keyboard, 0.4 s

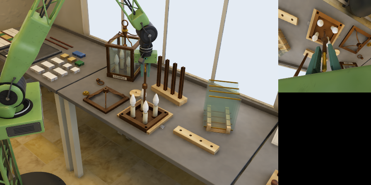R 44 765 1329, 0 100 0, -100 0 3, 21. Base. Camera 1029, 1 54 84, 100 -2 0

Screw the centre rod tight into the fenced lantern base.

> q35
